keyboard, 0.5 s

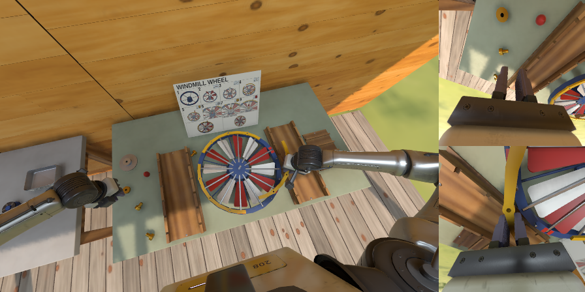R 316 684 156, 0 100 0, -94 0 34, 13. L -391 605 39, 1 100 0, 79 0 62, 18. Base. Head -15 69. Camera 800, 0 93 36, 100 0 0

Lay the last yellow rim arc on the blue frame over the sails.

R> a21 s8 q10 x13
